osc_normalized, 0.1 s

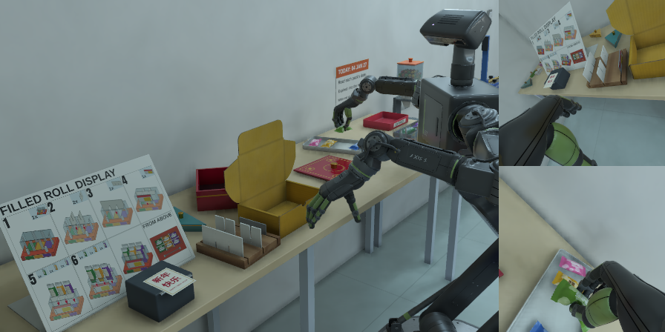R 253 -691 96, 3 -1 -100, 84 -54 3, 14, tips 18 32 125, 21 61 125, 4 61 126, -13 60 122, -28 62 109. L 438 328 148, 0 -1 -100, -100 -1 0, 96, tips 15 12 123, 21 -106 124, 4 -106 125, -13 -107 122, -28 -104 102. Base. Camera 623 1549 740, 2 -94 -34, -100 0 -5

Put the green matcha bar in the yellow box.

[0.012, 0.021, 0.002, 0.000, 0.000, 0.000, 0.76, 0.000, 0.000, 0.000, 0.000, 0.000, 0.000, 0.000, 0.000, 0.000, 0.000, 0.000, 0.000, 0.000, 0.000, 0.000, 0.000, 0.000, 0.000, 0.000, 0.000, 0.000, -1.00, 0.000, 0.000, 0.000, 0.000, 0.000, 0.000, 0.000, 0.000, 0.000, 0.000, 0.000, 0.000, 0.000, 0.000, 0.000, 0.000, 0.000, 0.000]
